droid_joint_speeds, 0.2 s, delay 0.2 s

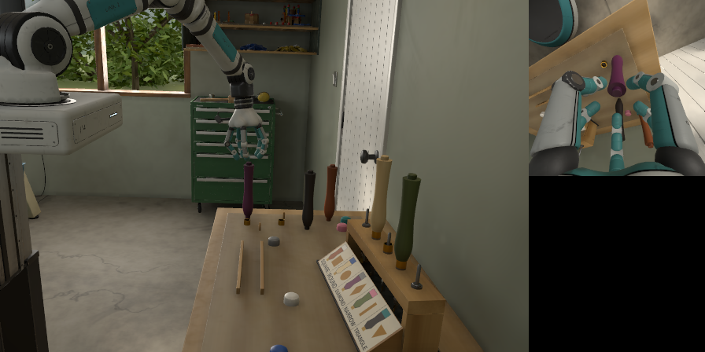R joints -56 60 68 -10 52 52, 463 544 1081, 12 -7 -99, 98 19 11, 58, tips 0 -37 147, 35 -11 147, 21 30 147, -22 30 147, -35 -11 146. Torso joints 938. Base. Camera 494 -889 1418, 1 96 -27, 100 -1 3

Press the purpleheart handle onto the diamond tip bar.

[0.00, 0.02, 0.01, -0.01, -0.04, 0.04, 0.64, 0.000, 0.008, -0.001, -0.010, 0.003, 0.000, -0.004, -0.009, -0.002, 0.006, -0.004, 0.000, 0.007, 0.003, -0.002, 0.000, 0.000, 0.000, 0.00]
